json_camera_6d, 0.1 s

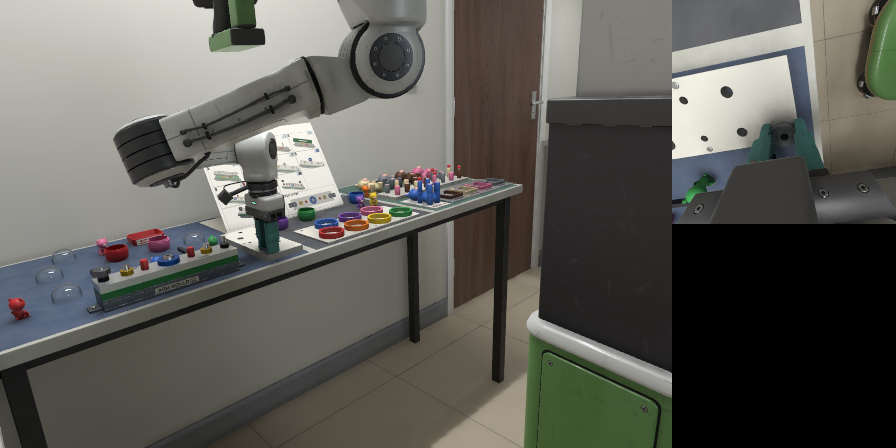R -156 51 1102, 7 96 28, 63 17 -76, 27. Base. Camera 1171, -7 -96 -27
{"arm": {"position": [-0.156, 0.051, 1.102], "rotation": [0.773, -0.226, 0.593, 0.631, 0.175, -0.755], "gripper": 0.027}, "base": [0.000, 0.000, 0.000]}

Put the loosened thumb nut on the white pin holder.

{"arm": {"position": [-0.156, 0.052, 1.103], "rotation": [0.771, -0.227, 0.594, 0.633, 0.175, -0.754], "gripper": 0.039}, "base": [0.000, 0.000, 0.000]}
